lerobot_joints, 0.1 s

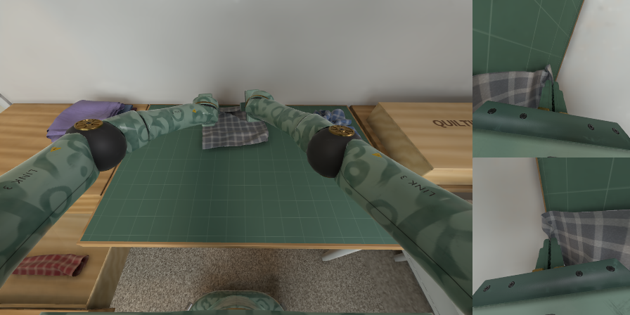R joints 84 -7 -91 20 50 -30 -33, 809 -48 836, 81 11 -57, -57 -8 -82, 2. L joints 86 7 -98 47 41 -54 6, 784 117 835, 81 11 -57, 57 7 82, 2. Torso joints 255. Base. Head 0 52. Camera 177 0 1282, 62 0 -78, 0 -100 0
{"right_j1.pos": 83.6, "right_j2.pos": -6.7, "right_j3.pos": -91.3, "right_j4.pos": 20.1, "right_j5.pos": 50.4, "right_j6.pos": -29.9, "right_j7.pos": -33.3, "right_grip.pos": 2, "left_j1.pos": 85.8, "left_j2.pos": 7.5, "left_j3.pos": -98.2, "left_j4.pos": 47.2, "left_j5.pos": 41.4, "left_j6.pos": -54.4, "left_j7.pos": 5.9, "left_grip.pos": 1, "t1.pos": 254.8, "forward.pos": 0.0, "left.pos": 0.0, "turn_left.pos": 0.0, "pan.pos": 0.1, "tilt.pos": 51.6}

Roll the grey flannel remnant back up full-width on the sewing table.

{"right_j1.pos": 83.9, "right_j2.pos": -5.7, "right_j3.pos": -91.4, "right_j4.pos": 22.4, "right_j5.pos": 49.6, "right_j6.pos": -31.1, "right_j7.pos": -31.5, "right_grip.pos": 11, "left_j1.pos": 85.9, "left_j2.pos": 7.9, "left_j3.pos": -98.1, "left_j4.pos": 48.2, "left_j5.pos": 40.7, "left_j6.pos": -54.9, "left_j7.pos": 6.8, "left_grip.pos": 11, "t1.pos": 254.7, "forward.pos": 0.0, "left.pos": 0.0, "turn_left.pos": 0.0, "pan.pos": 0.1, "tilt.pos": 51.7}
